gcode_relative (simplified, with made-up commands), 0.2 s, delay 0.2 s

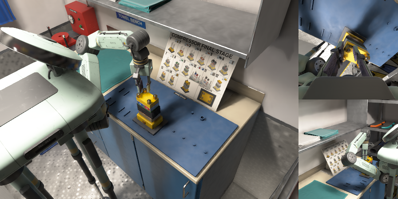R 461 -97 211, 0 0 -100, 47 -88 0, 26. Base. Camera -50 -705 912, 47 54 -70, 69 -72 -9

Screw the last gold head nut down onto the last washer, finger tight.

G91 G1 X0.0 Y0.0 Z0.0 A0.0 B0.0 C0.2 S8.8
